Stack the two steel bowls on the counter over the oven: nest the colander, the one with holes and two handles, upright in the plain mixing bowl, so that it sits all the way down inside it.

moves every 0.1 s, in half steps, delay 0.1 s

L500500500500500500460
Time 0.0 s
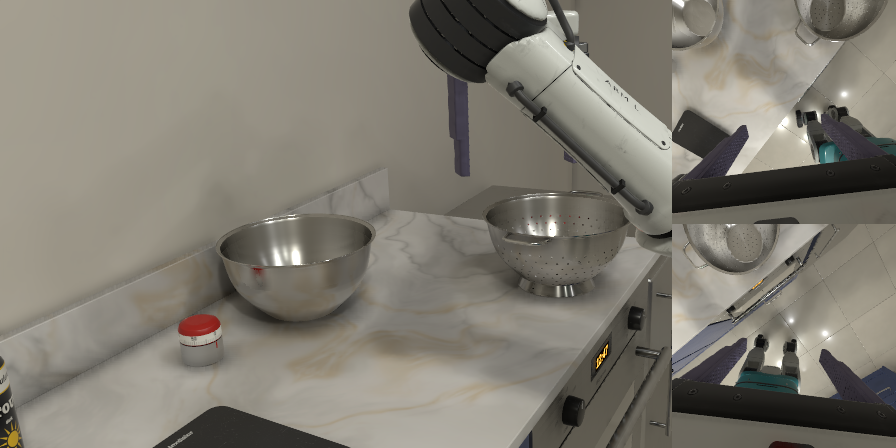C517 R637551493500600500598500518128e708498475 L552551473500600500598500518128e528502404

L501502514503500499460
L500506537506500497460
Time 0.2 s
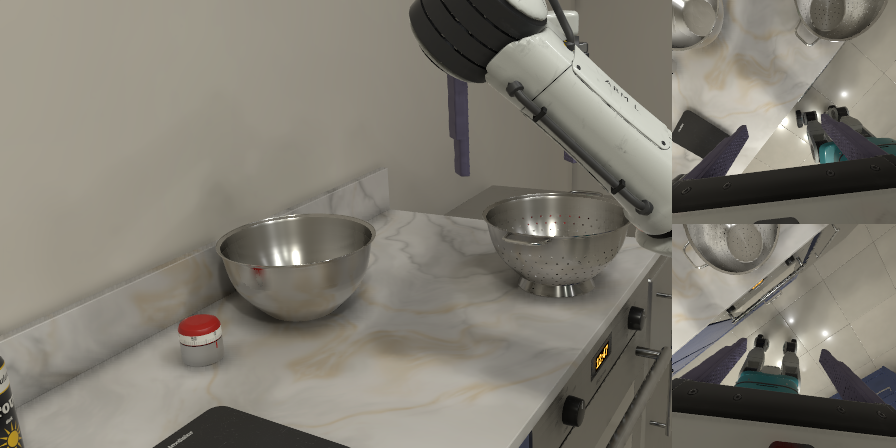C517 R637551493500600500598500518128e708498475 L552551474500600501598500518118e528502404

L499512562508500493460
L497516581512500491460
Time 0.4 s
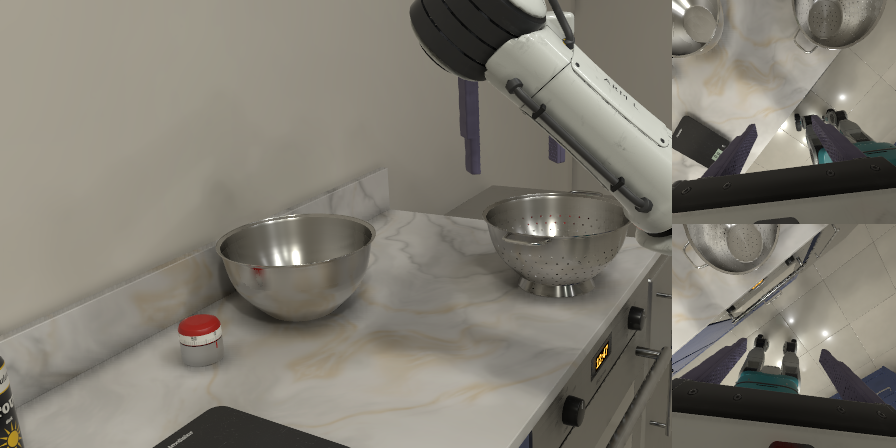C517 R637551493500600500598500518128e708498475 L552552480503600504598497518078e529502408

L497520595518500489474
L496522604519500490500e491522552
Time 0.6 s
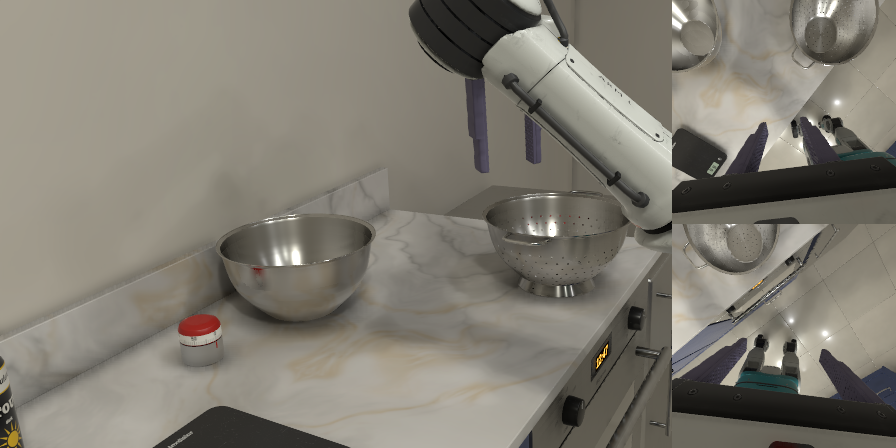C517 R637551494500600500598500518128e708498475 L551554488506600508598493518052e529502410

L497526606519500488500e488530558
L496530608519500488500e494526554
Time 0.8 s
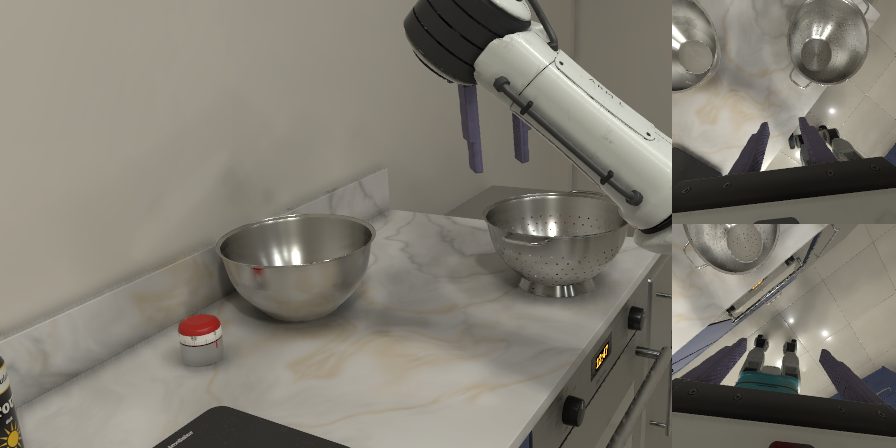C517 R637551493500600500598500518128e708498475 L551557499509598514598488517052e528504416

L496530608520500489500
L497532606520500489500
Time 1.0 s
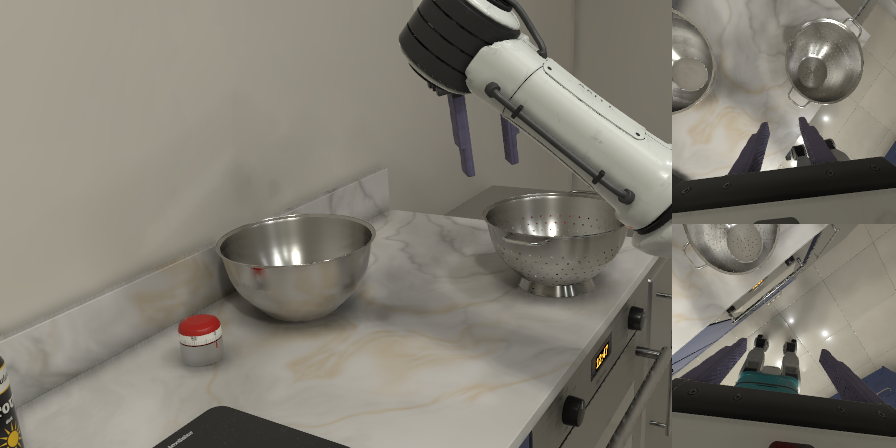C517 R637551494500600500598500518128e708498475 L550560511514597521597482516052e527507423

L498536605520500489500
L499540603520500489500
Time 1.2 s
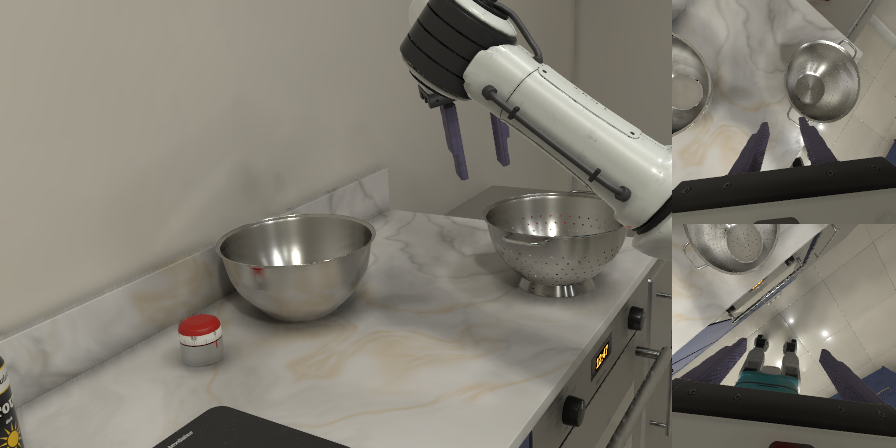C517 R637551493500600500598500518128e708498475 L550564523518594527596477514052e528510429

L498544596520500489500
L500546585518500489500
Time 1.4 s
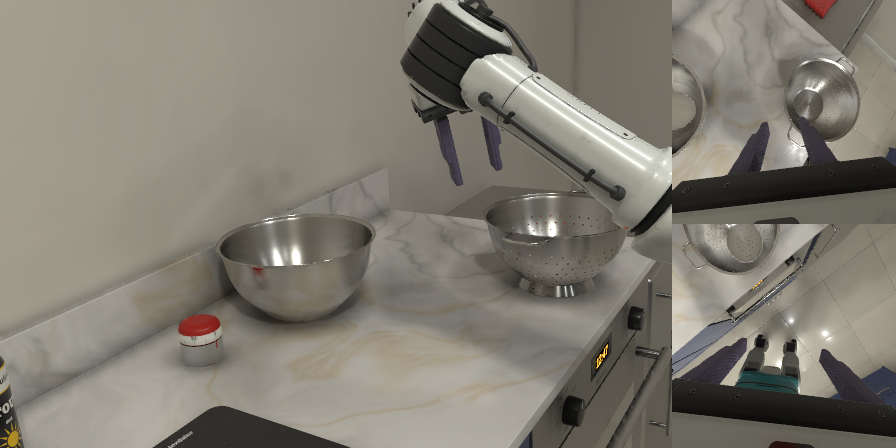C517 R637551494500600500598500518128e708498475 L549568534522591534595472513052e528513435

L502546568517498491500
L505544551514498492500
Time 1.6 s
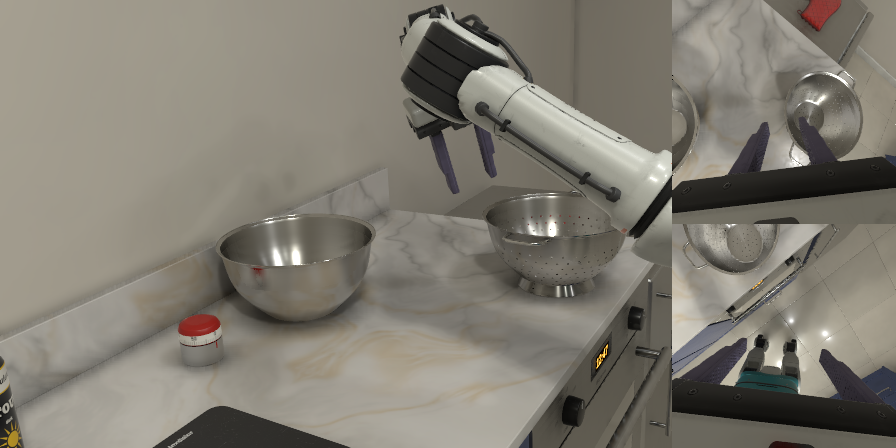C517 R637551494500600500598500518128e708498475 L549574542526588539594468511052e529517440

L505536531510500494500
L505526515506500497500
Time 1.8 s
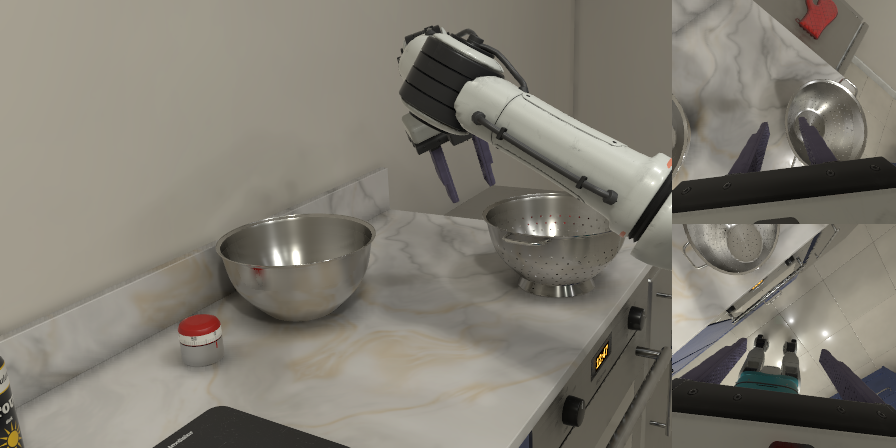C517 R637551494500600500598500518128e708498475 L550579547528586543593465510052e528521443

L506514506505500499500
hold
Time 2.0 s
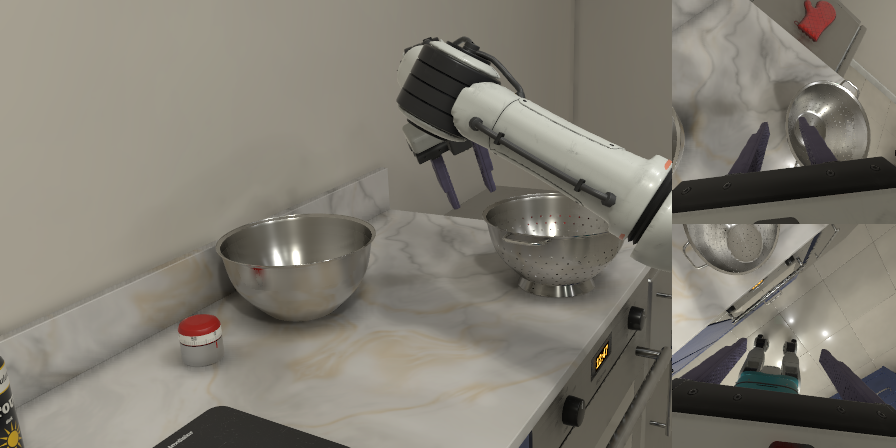C517 R637551494500600500598500518128e708498475 L551581548529585544593464509052e527522443

hold
L501502498
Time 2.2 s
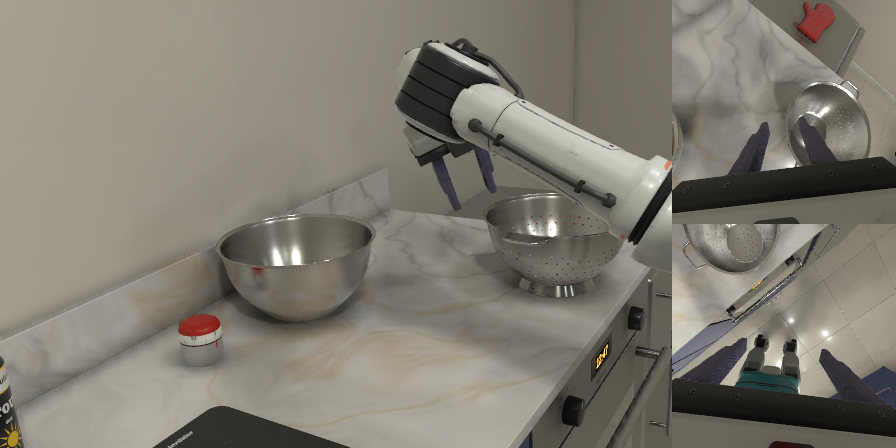C517 R637551493500600500598500518128e708498475 L551581549529584545593464509052e527523443

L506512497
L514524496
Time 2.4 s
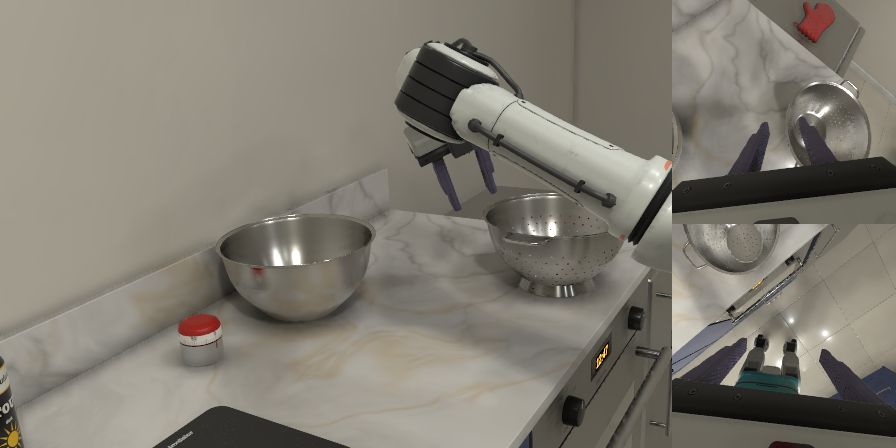C517 R637551494500600500598500518128e708498475 L551582548529584545593464509052e527523443

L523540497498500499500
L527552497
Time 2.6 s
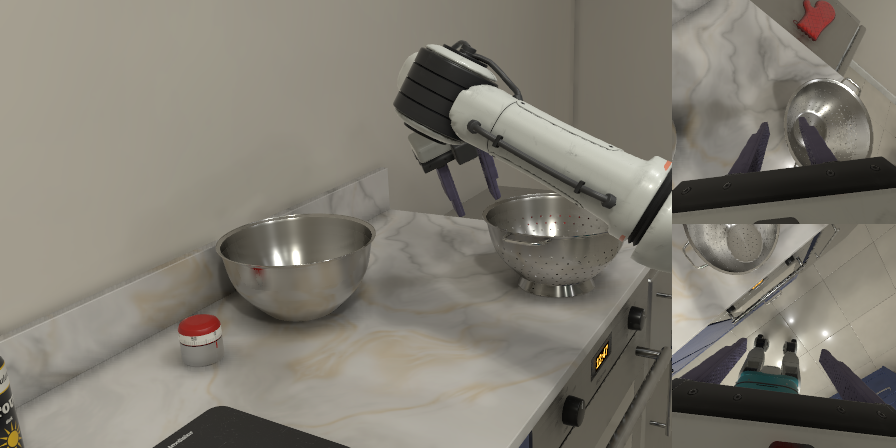C517 R637551493500600500598500518128e708498475 L553585548529584545593464509052e527523443

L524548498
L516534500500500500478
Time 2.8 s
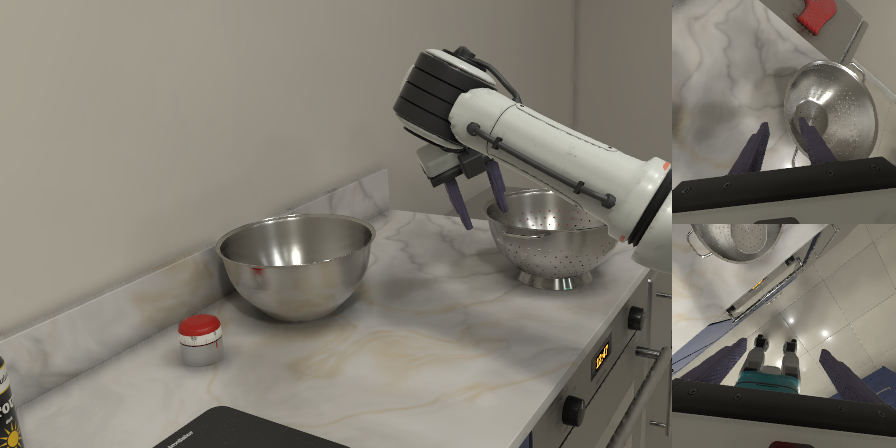C517 R637551494500600500598500518128e708498475 L556591548529585545593463509052e526524443

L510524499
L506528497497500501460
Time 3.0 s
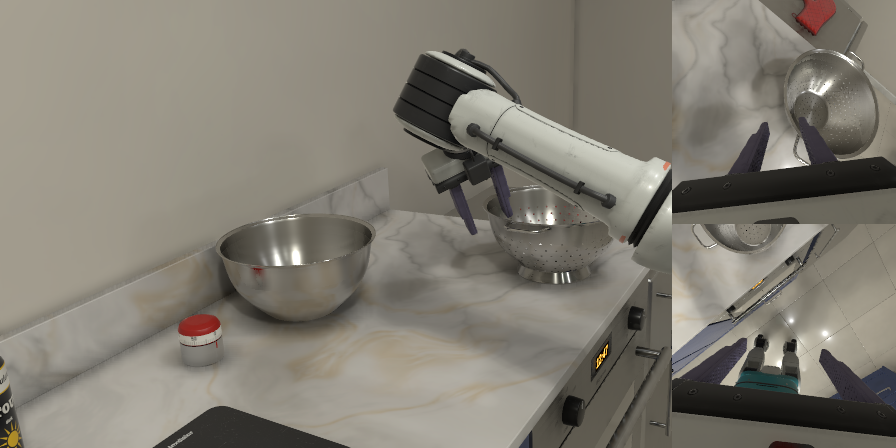C517 R637551493500600500598500518128e708498475 L557593548529584545593463509052e526525444

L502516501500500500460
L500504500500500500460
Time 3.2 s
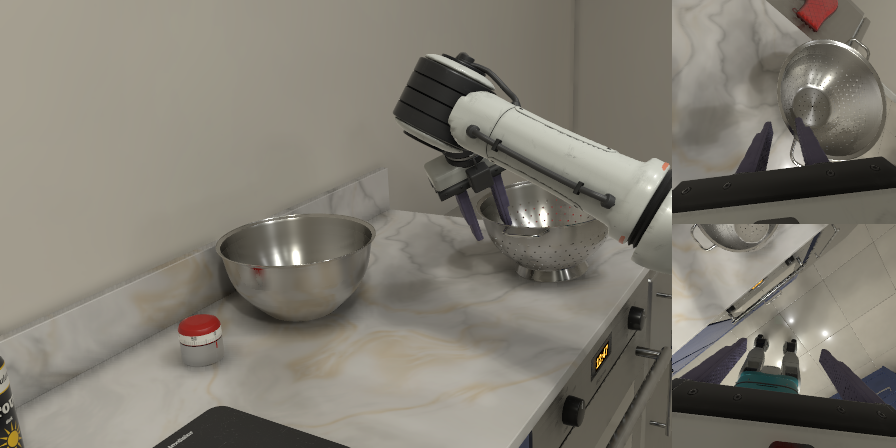C517 R637551494500600500598500518128e708498475 L558596548529584545593463509029e526526444

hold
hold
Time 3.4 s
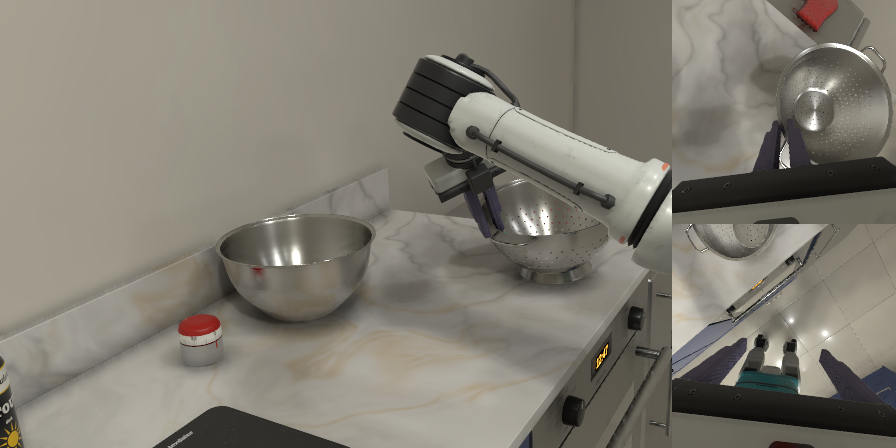C517 R637551493500600500598500518128e708498475 L558596548529584545592463509012e526526444

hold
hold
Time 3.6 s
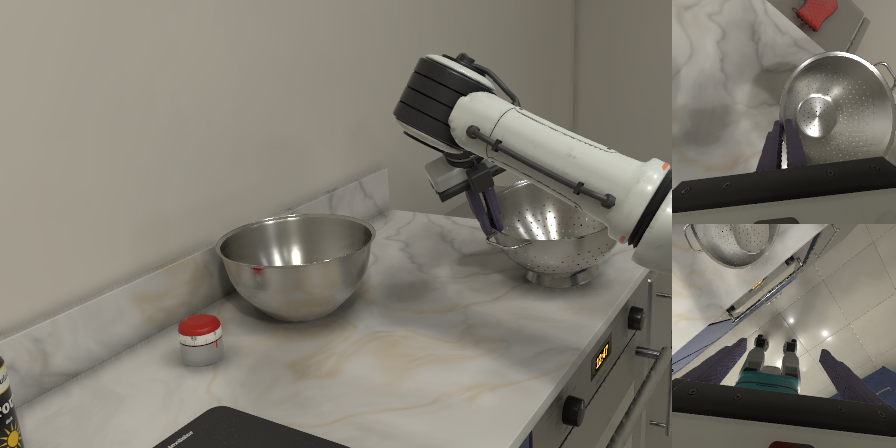C517 R637551494500600500598500518128e708498475 L558596548530584545592463509007e526526444

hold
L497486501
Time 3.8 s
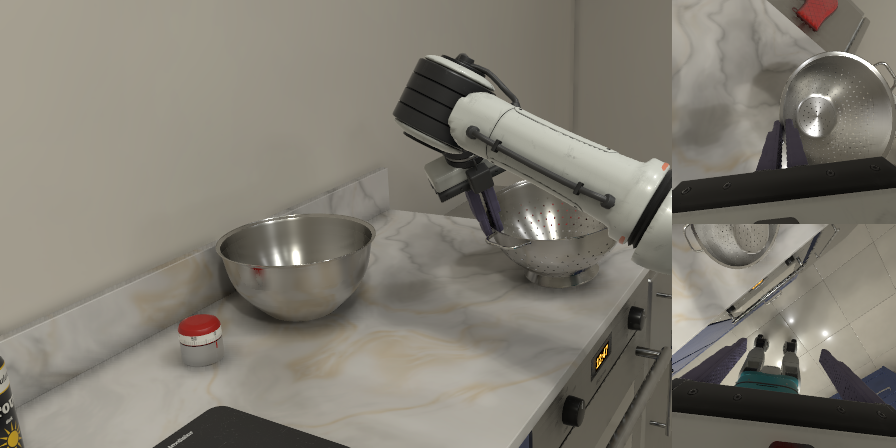C517 R637551493500600500598500518128e708498475 L558596548530584545592463509007e526526444

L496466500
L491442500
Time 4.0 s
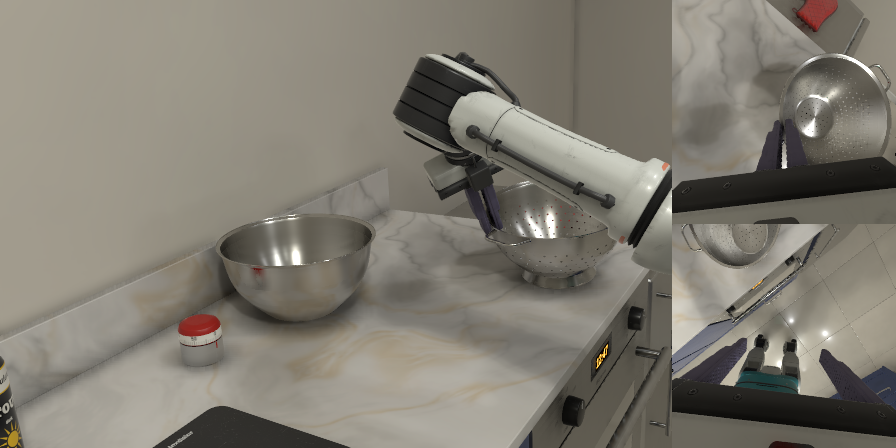C517 R637551494500600500598500518128e708498475 L558593548530584545592463509007e526526444

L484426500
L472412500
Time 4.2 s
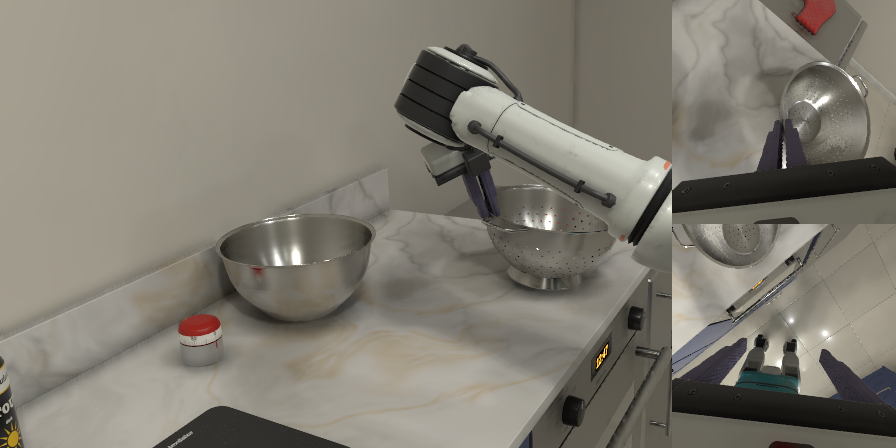C517 R637551494500600500598500518128e708498475 L556587547529585544593464509006e527524443

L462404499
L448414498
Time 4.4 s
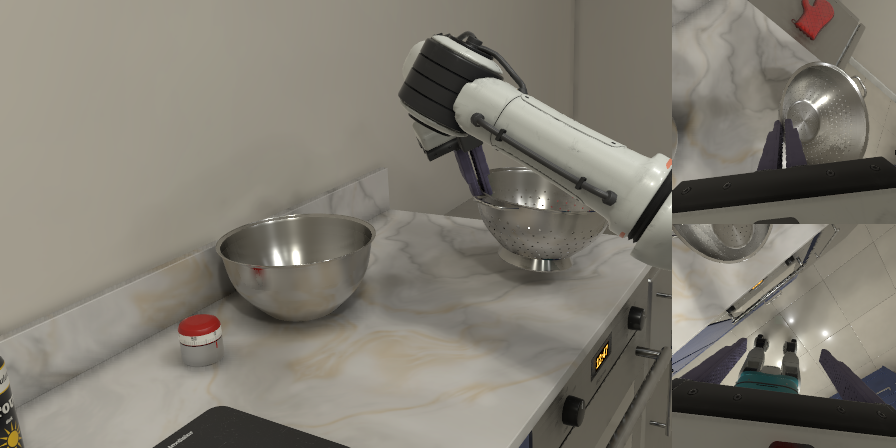C517 R637551494500600500598500518128e708498475 L553577547528585544593464509006e528521443

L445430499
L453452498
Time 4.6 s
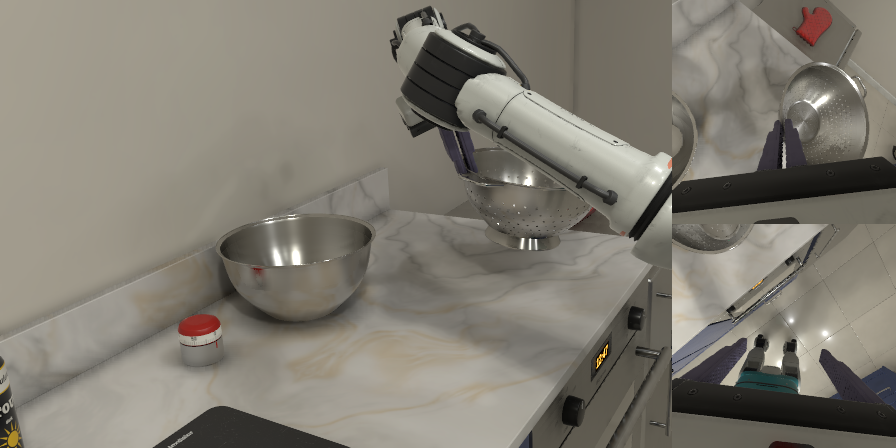C517 R637551493500600500598500518128e708498475 L547568547529585544593464509006e529520443

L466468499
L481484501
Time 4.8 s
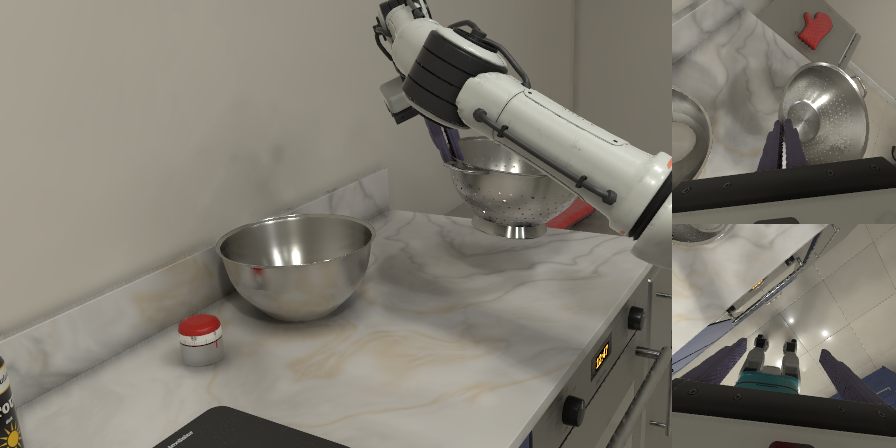C517 R637551494500600500598500518128e708498475 L542564547529585544593464509006e529519443

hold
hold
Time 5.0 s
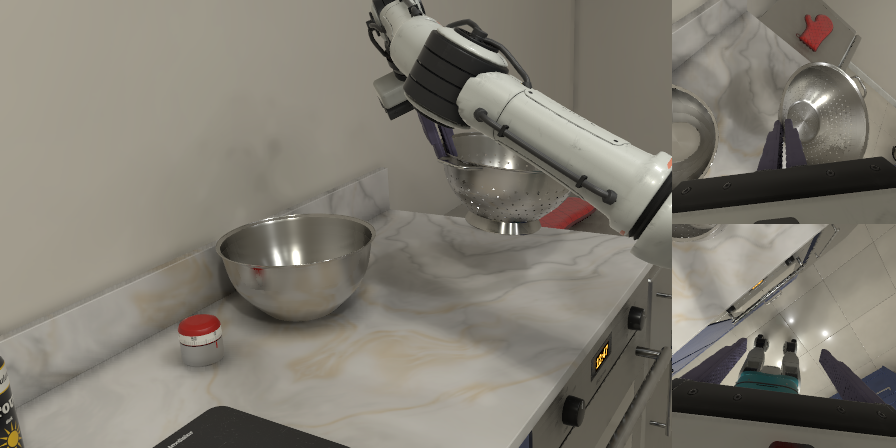C517 R637551494500600500598500518128e708498475 L540563547529585544593464509006e529519443

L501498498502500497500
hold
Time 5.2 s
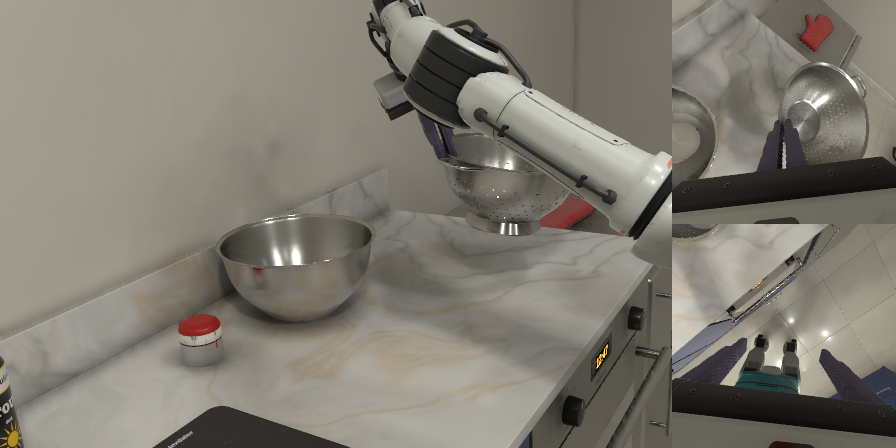C517 R637551494500600500598500518128e708498475 L540563547528585544593464509006e529519443

hold
L482490492500492496500
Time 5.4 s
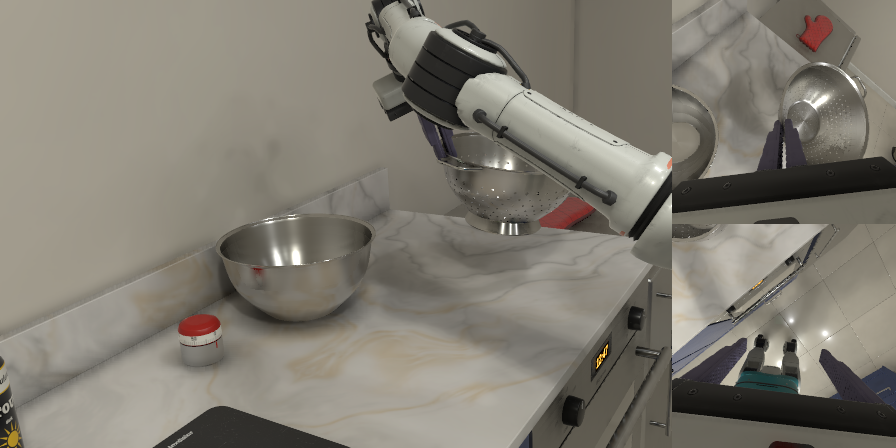C517 R637551494500600500598500518128e708498475 L540563547529585545593464509006e529519443

L460482482501484494500
L438476471501478494500
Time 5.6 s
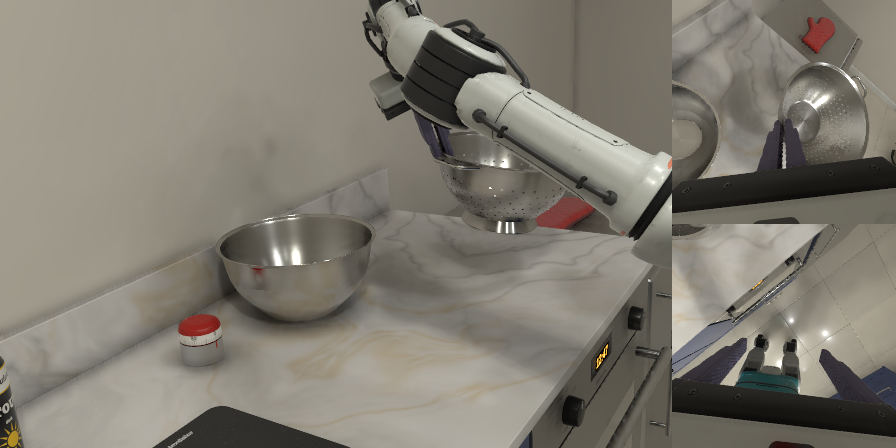C517 R637551494500600500598500518128e708498475 L537562546528584546592463513006e528519442

L426474465501472494500
L418474462501468494500
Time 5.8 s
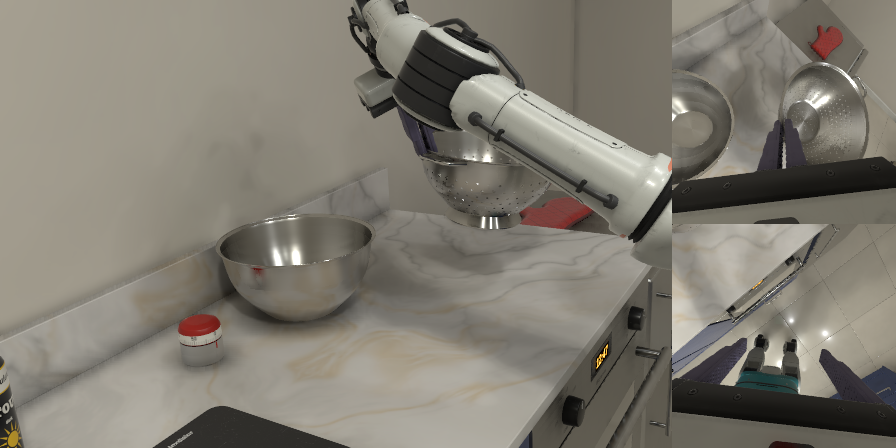C517 R637551494500600500598500518128e708498475 L530559542524584549590462521006e526519438

L414474460501466494500
L413476459501464494500
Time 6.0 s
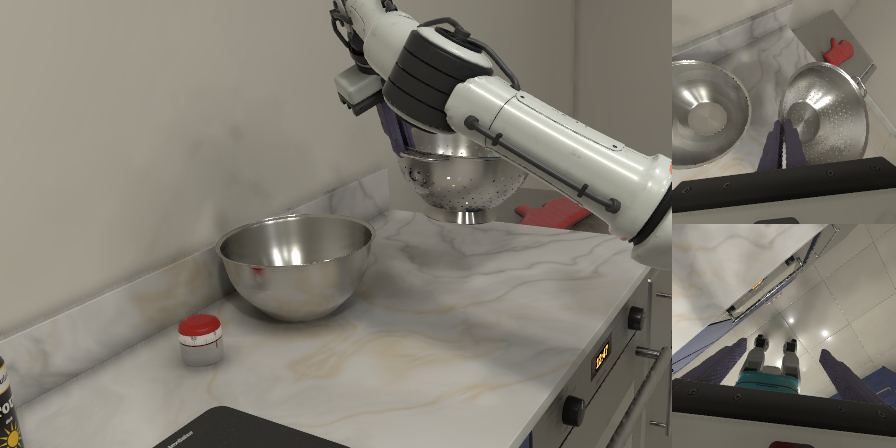C517 R637551494500600500598500518128e708498475 L521557538519584552586460533006e523518433

L413478462501464494500
L415482463501464494500
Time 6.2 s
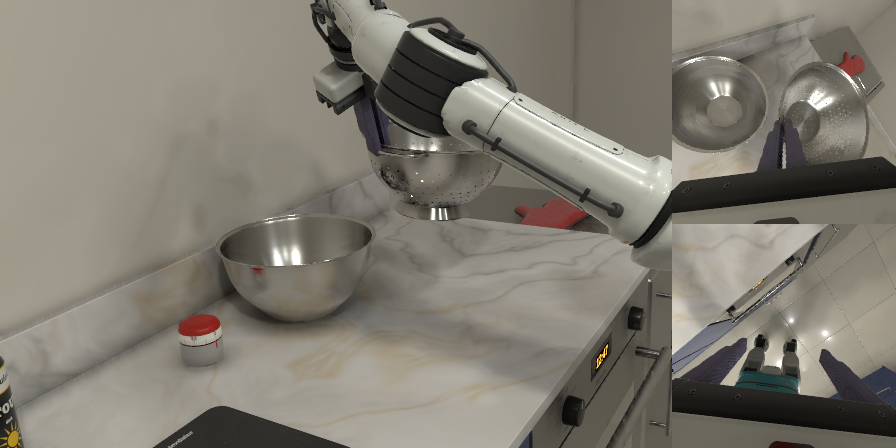C517 R637551494500600500598500518128e708498475 L511555533513583554580459544006e521518428

L415486463501464494500
L419490465501466494500
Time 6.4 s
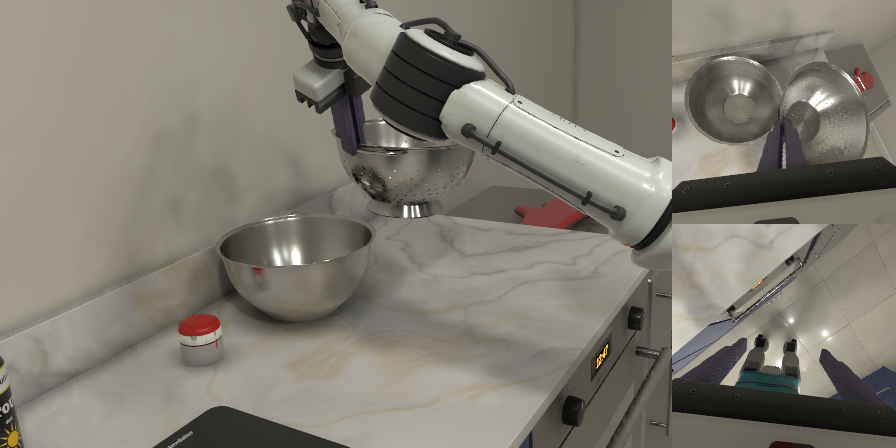C517 R637551494500600500598500518128e708498475 L501553529506583555572458555006e520518424

L419494468502466492500
L420502470503464495500
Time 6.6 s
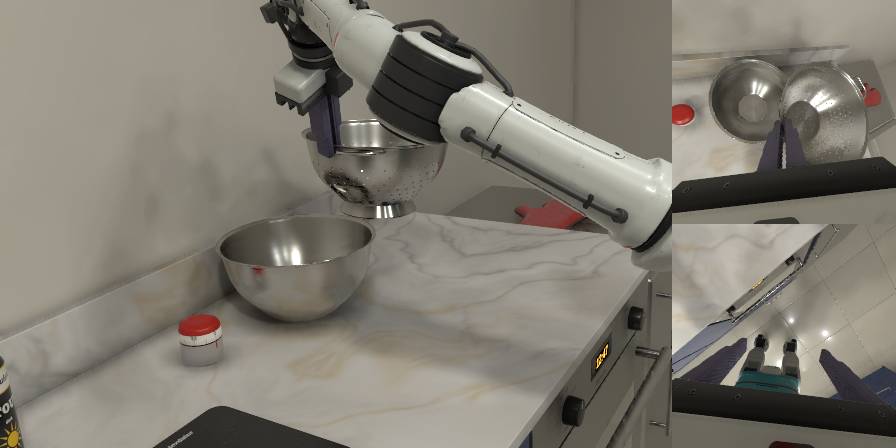C517 R637551494500600500598500518128e708498475 L492552525501583555563457564006e519518422

L422510471503464495500
L430520474503466495500
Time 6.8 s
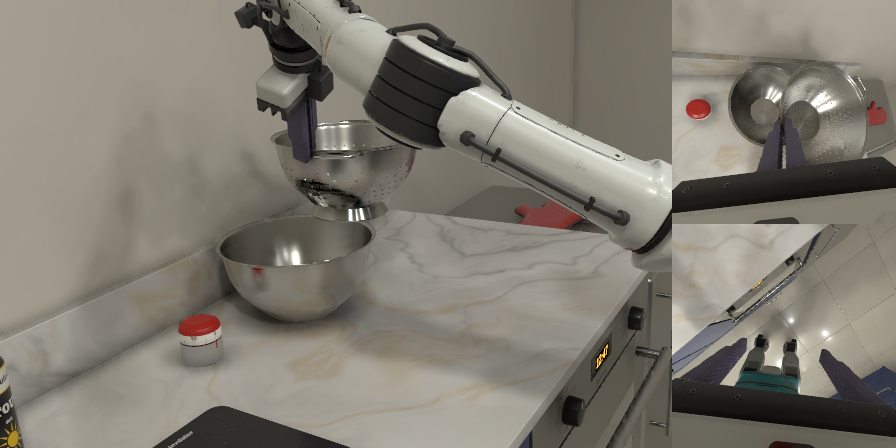C517 R637551494500600500598500518128e708498475 L483553522494583555553455572006e518519420

L439532477503470495500
L459542483502474497500e490508481
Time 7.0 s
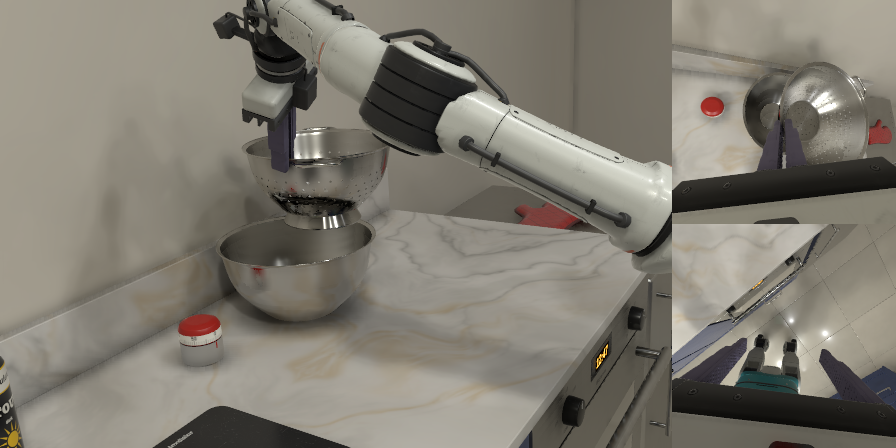C517 R637551494500600500598500518128e708498475 L474557518487583554540454580006e517521417

L475542488502478497500
L489534491502486497500
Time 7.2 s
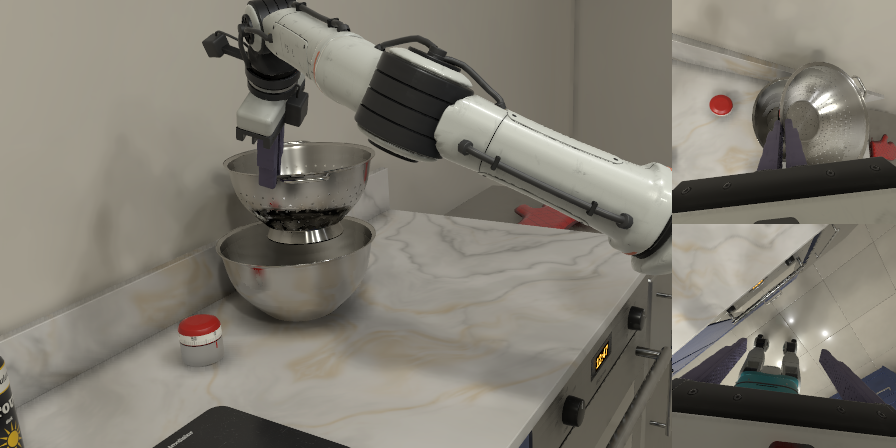C517 R637551494500600500598500518128e708498475 L471562517483583553534454582006e516521416

L498524496502492497500
L501512498
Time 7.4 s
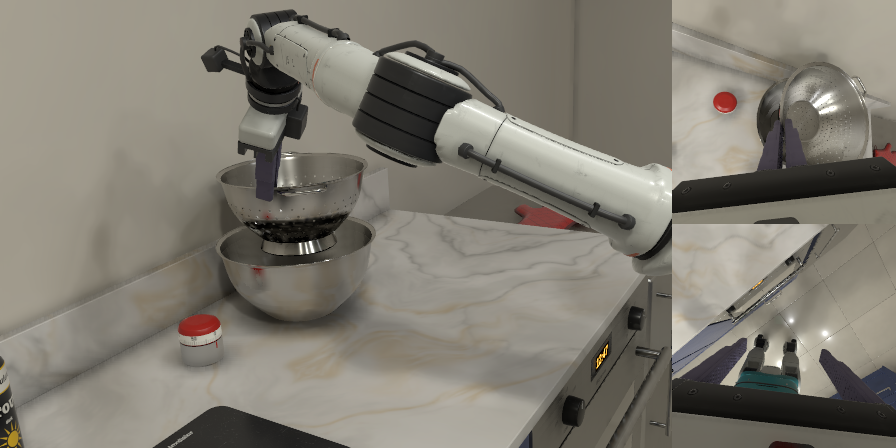C517 R637551494500600500598500518128e708498475 L470565516482584552529454584006e516522415

L501502498503498499500
L500496500504500500500
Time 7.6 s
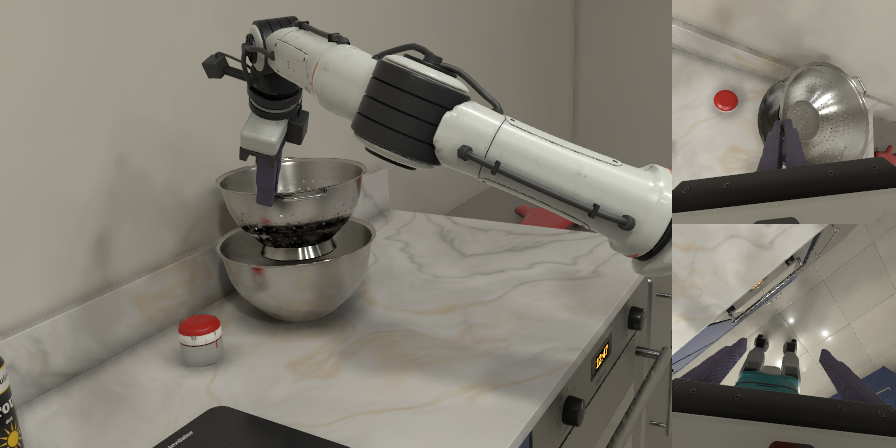C517 R637551494500600500598500518128e708498475 L470567516482584552528454584006e515522415

hold
L502496501504500500500
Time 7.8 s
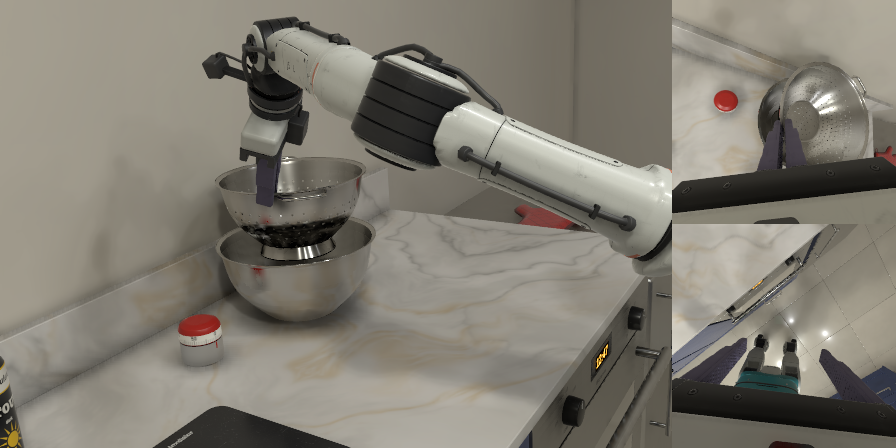C517 R637551494500600500598500518128e708498475 L470567516481583552528454584006e515522414

hold
hold
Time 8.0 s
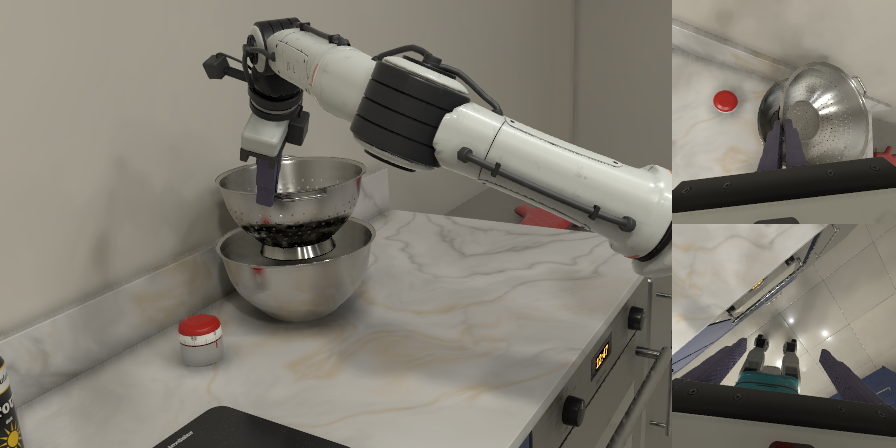C517 R637551494500600500598500518128e708498475 L470567516481583552528453584006e515522414

hold
hold
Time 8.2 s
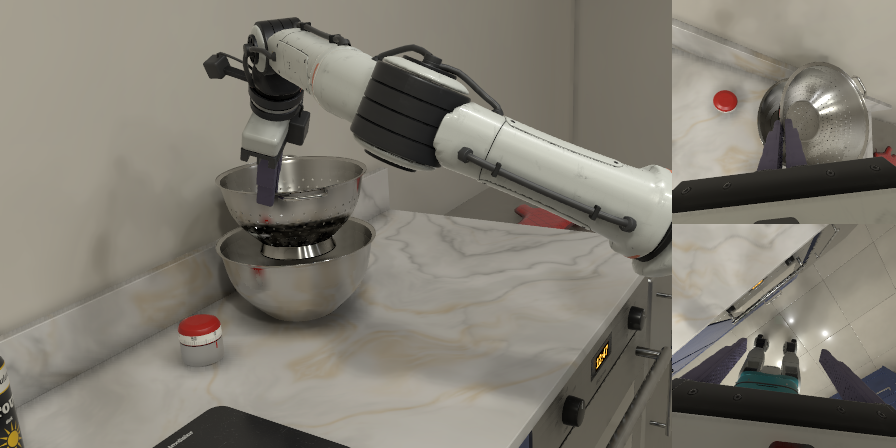C517 R637551494500600500598500518128e708498475 L470566516481583552528453584006e515522414

L500496500
hold
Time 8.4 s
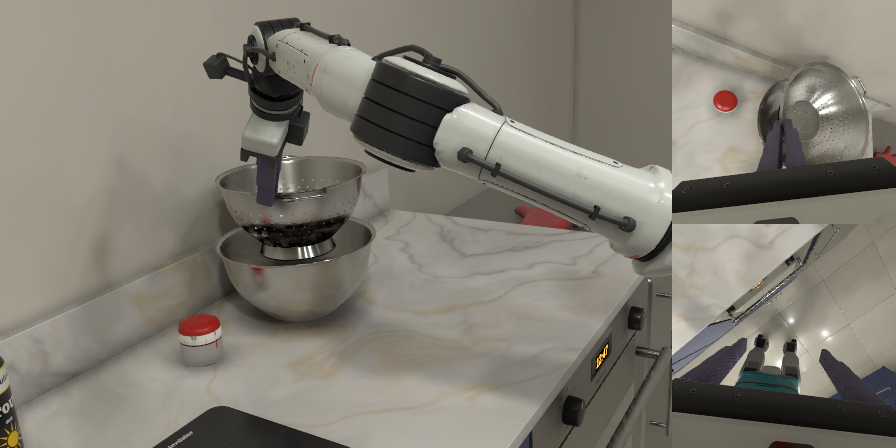C517 R637551494500600500598500518128e708498475 L470567516481583552528453584006e515522414

hold
L501514503502500501500
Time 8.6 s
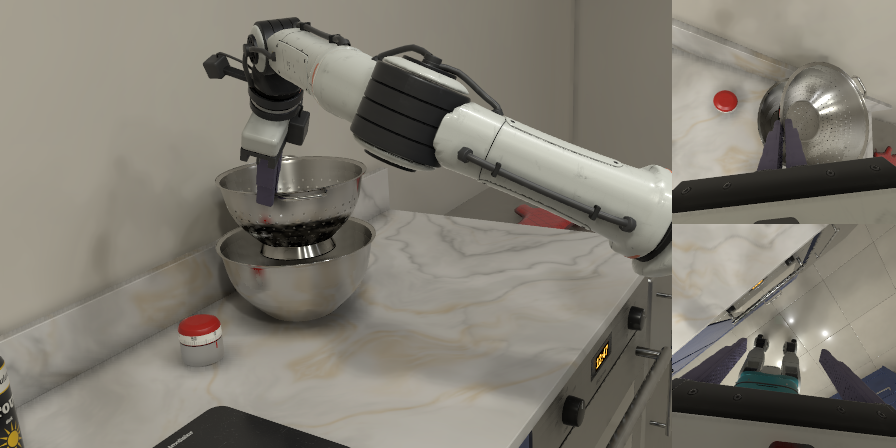C517 R637551494500600500598500518128e708498475 L470566516481583552528453584006e515522414

L500536504499500502500
L500556504495500501500
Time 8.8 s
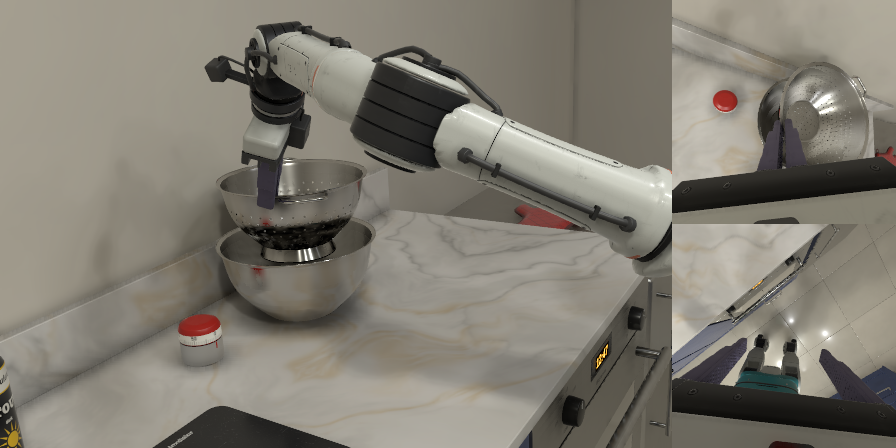C517 R637551494500600500598500518128e708498475 L470569516480583552528454584006e515523414

L502562504495500501500
L502558501497500501500
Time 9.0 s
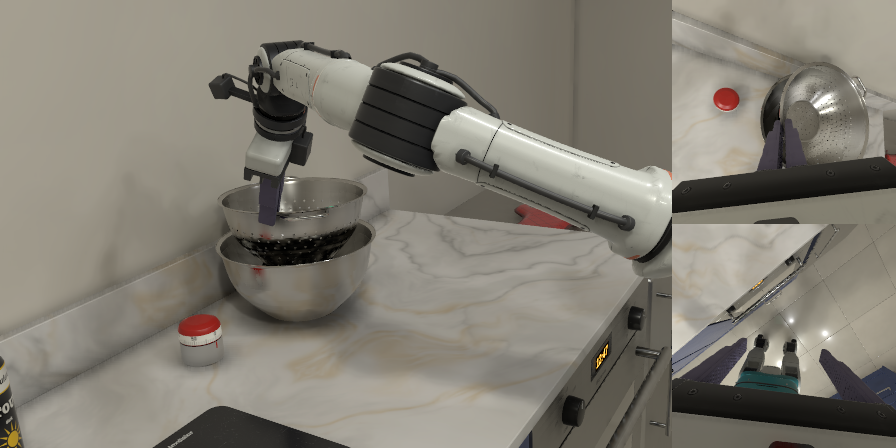C517 R637551494500600500598500518128e708498475 L470578517479585548529458586006e514524416

L501546498498500499500
L499534497
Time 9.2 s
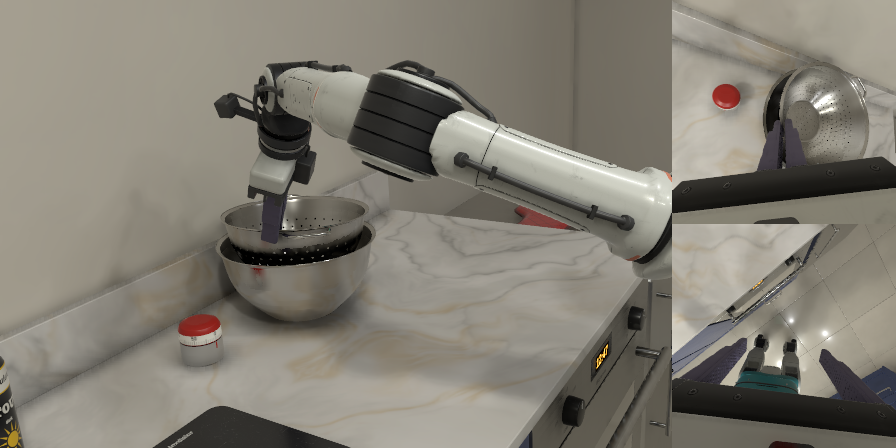C517 R637551494500600500598500518128e708498475 L470584517479586547529460587006e514526416

L499522497
L501512498
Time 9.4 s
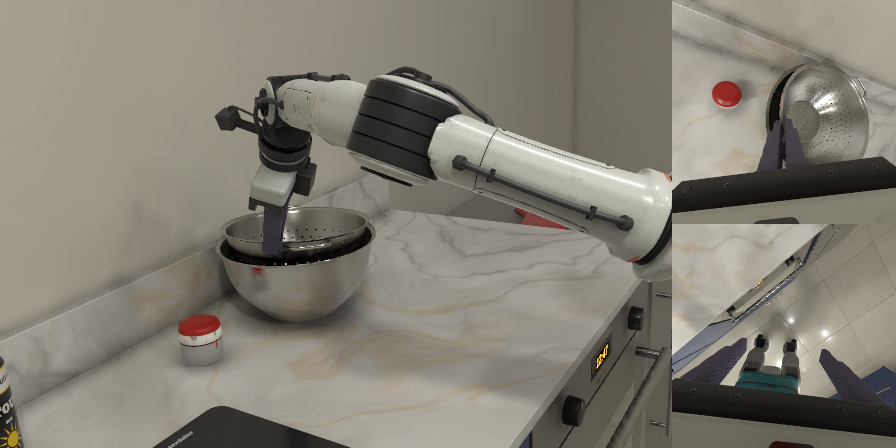C517 R637551494500600500598500518128e708498475 L470586517479586547528460587006e514526416

L501506498
hold
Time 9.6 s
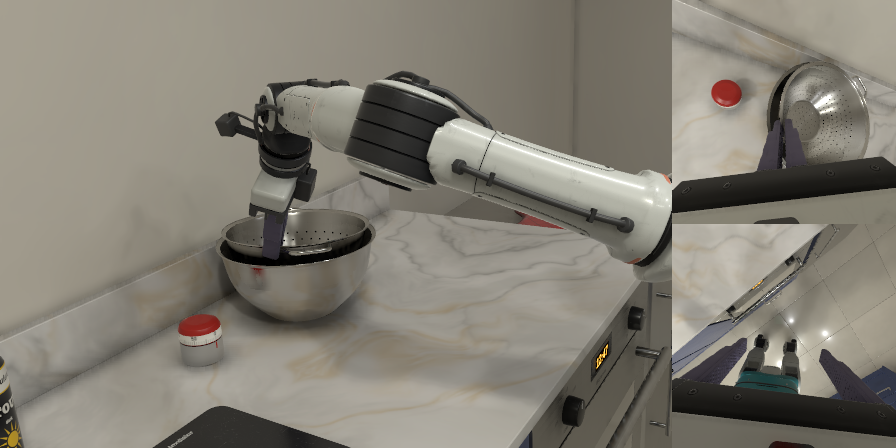C517 R637551493500600500598500518128e708498475 L470587517479586547528459587006e513527415

hold
hold
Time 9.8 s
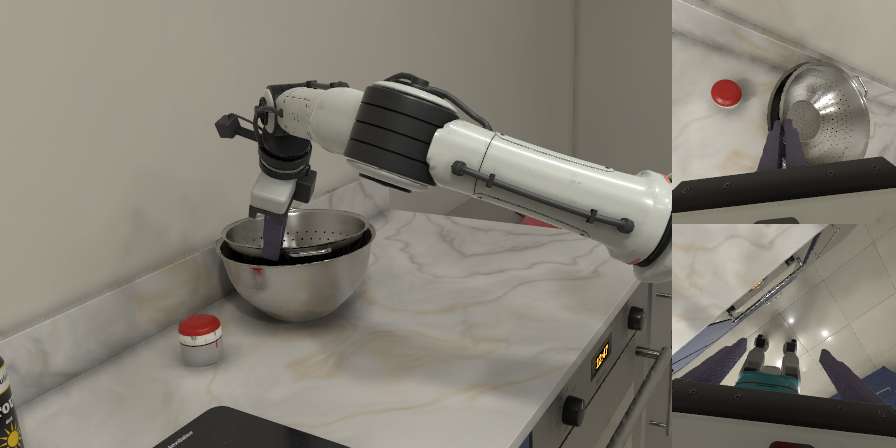C517 R637551494500600500598500518128e708498475 L470588517479585548528459587006e513527415

L500500500497500501510
L500500500497500501507
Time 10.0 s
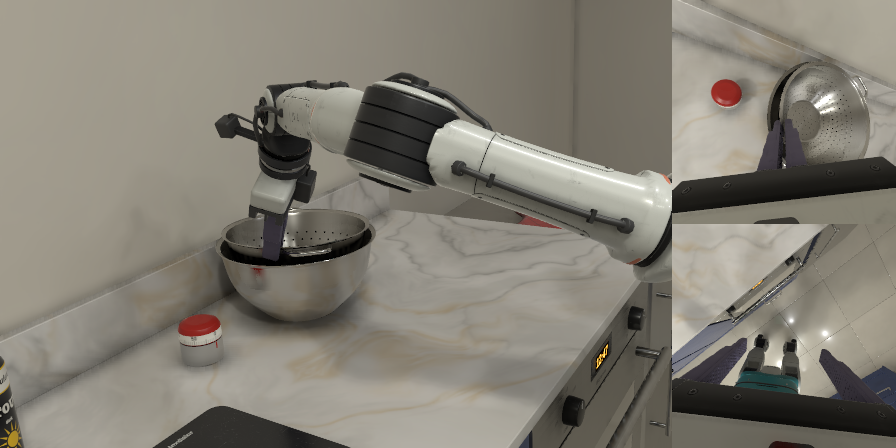C517 R637551494500600500598500518128e708498475 L470588517479586547528459587006e513527415

hold
hold
